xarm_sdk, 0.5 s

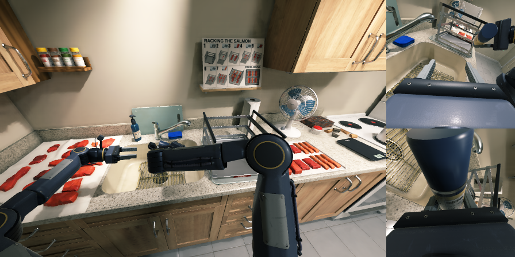R 541 -19 367, 74 -35 -57, 40 -45 80, 53. L 610 227 337, 21 -96 -20, -94 -25 24, 75. Base. Head -8 32. Camera 62 -11 809, 84 -12 -53, -14 -99 0
right.set_servo_cartesian([541.2, -18.6, 367.2, 125.7, -11.1, 56.8])
right.set_gripper_position(408)
left.set_servo_cartesian([610.0, 227.1, 337.2, 130.4, -71.8, -26.8])
left.set_gripper_position(580)
base.move(0.0, 0.0, 0.0)
head.move(-7.9, 32.1)

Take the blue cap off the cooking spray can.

right.set_servo_cartesian([649.3, 17.2, 310.9, 125.6, 11.2, 70.5])
right.set_gripper_position(331)
left.set_servo_cartesian([651.8, 206.6, 296.7, 87.1, -77.5, 10.2])
base.move(0.1, 0.0, 0.0)
